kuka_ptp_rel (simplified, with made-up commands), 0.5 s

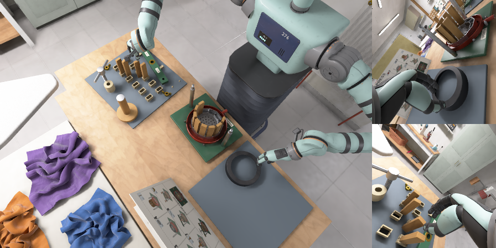R joints 111 61 -118 87 126 -109 173, 527 -363 168, 0 0 -100, -11 -99 0, 20, tips 12 23 105, 20 56 106, 6 56 105. L joints -2 82 -5 130 72 -51 27, 401 325 92, 18 6 -98, -84 53 -12, 26, tips 12 -20 105, 20 -59 105, 5 -58 105. Torso joints 276. Base. Camera 800 266 952, -28 -28 -92, -77 64 4

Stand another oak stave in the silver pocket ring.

R: PTP_REL {A1 -0.32, A2 -2.38, A3 -4.41, A4 -2.08, A5 0.44, A6 4.98, A7 -0.23}
R: GRIP(20.8)
L: PTP_REL {A1 -0.03, A2 -0.34, A3 -0.32, A4 -0.17, A5 -0.30, A6 0.08, A7 -0.21}
L: GRIP(26.6)
SET_torso({t1 2.0})
